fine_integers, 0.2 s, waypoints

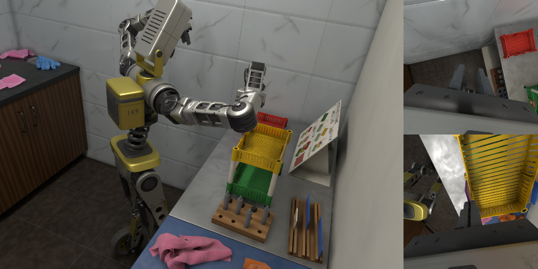R 327 -322 306, -14 -10 -99, 59 -81 0, 3. L 407 332 440, 42 7 -91, 18 -98 0, 30. Base. Camera -493 -1188 936, 49 70 -52, 85 -53 9
32685,-32236,30607,29280,9476,-2517,271,40654,33172,43956,-30211,-2710,-6685,2964,0,0,0

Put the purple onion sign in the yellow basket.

32598,-32139,29583,29195,9664,-2540,21,40633,33177,43959,-30255,-2650,-6711,2964,-1,0,-1
